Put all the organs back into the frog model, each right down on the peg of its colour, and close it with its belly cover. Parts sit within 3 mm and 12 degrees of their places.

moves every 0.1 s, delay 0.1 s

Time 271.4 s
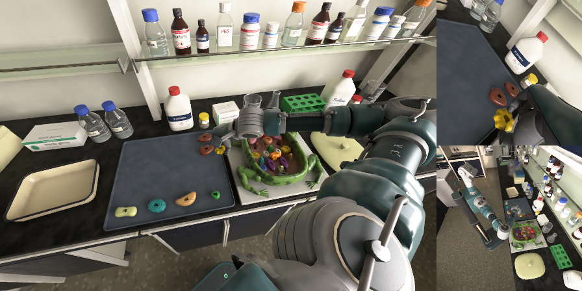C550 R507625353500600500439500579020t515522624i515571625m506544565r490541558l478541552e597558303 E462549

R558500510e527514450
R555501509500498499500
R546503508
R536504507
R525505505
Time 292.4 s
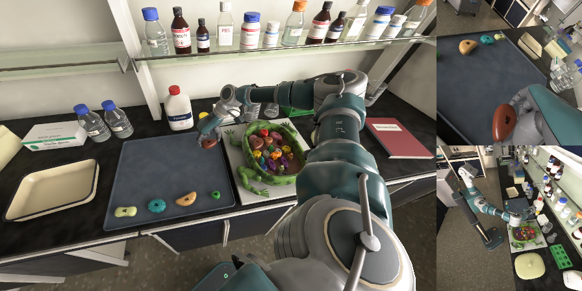C550 R490632368500600501406500467046t515504625i515587625m506545565r490542558l478541553e569554329 E462549

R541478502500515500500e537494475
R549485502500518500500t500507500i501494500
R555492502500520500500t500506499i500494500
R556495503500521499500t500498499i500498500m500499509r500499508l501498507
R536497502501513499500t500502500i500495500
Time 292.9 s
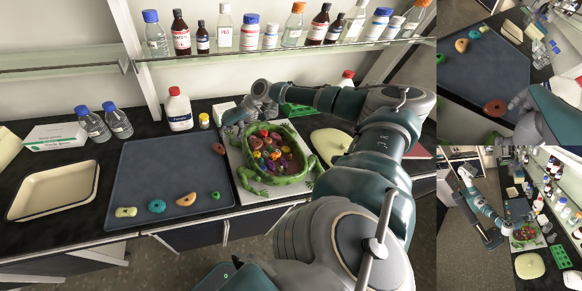C550 R516626371500600501400500501032t515513624i515577625m506544567r490541560l479540554e590555312 E462549

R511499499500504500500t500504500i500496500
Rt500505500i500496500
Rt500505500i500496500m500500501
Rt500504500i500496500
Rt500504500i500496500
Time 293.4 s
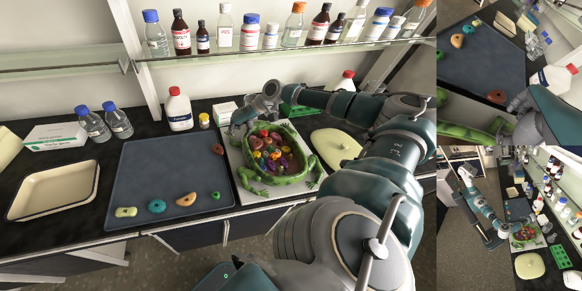C550 R519625371500600501400500504024t515518624i515571625m506543574r490541566l479539560e592556310 E462549

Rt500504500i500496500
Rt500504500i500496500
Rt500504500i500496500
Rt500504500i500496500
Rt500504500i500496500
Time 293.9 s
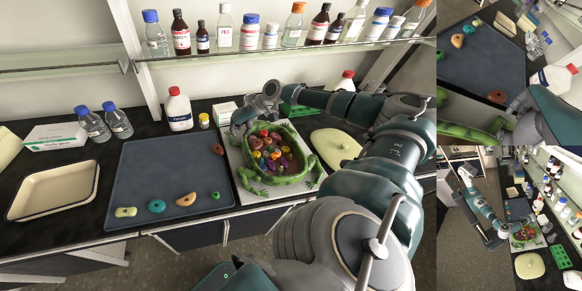C550 R519625371500600501400500504016t515524624i516566625m506543574r490541566l479539560e592556310 E462549

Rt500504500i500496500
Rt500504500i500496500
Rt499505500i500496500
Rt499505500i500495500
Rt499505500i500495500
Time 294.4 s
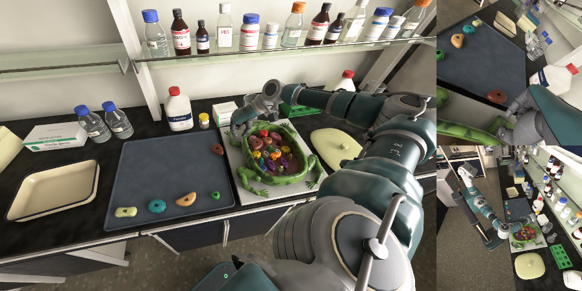C550 R519625371500600501400500504006t515530624i516560625m506543574r490541566l479539560e592556310 E462549

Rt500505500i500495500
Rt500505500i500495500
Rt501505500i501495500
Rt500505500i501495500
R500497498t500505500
